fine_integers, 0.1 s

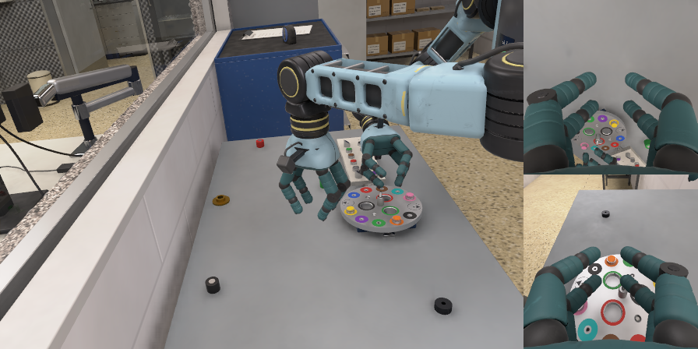R 339 -10 95, -1 92 -39, 100 1 0, 20, tips 19 -18 131, 19 18 131, -19 19 131, -19 -19 131. L 506 153 145, 0 1 -100, 84 -54 0, 30, tips 18 23 131, 19 -23 131, -19 -22 131, -19 23 131. Base. Camera 540 767 531, 7 -88 -46, -99 -2 -11
33899,-1045,9489,-14943,-15053,-9852,2046,1859,-1844,13134,1857,1822,13146,-1857,1893,13103,-1857,-1887,13126,50647,15325,14479,-27532,-14948,-118,2978,1848,2282,13098,1857,-2316,13105,-1857,-2244,13122,-1857,2318,13104,0,0,0

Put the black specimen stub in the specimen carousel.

33792,-7724,9645,-16017,-14268,-10554,2049,1859,-1777,13117,1857,1799,13122,-1857,1930,13094,-1857,-1924,13118,50637,15293,14494,-27520,-14941,-134,2960,1848,2324,13096,1857,-2364,13123,-1857,-2264,13083,-1857,2355,13095,-7,5,0
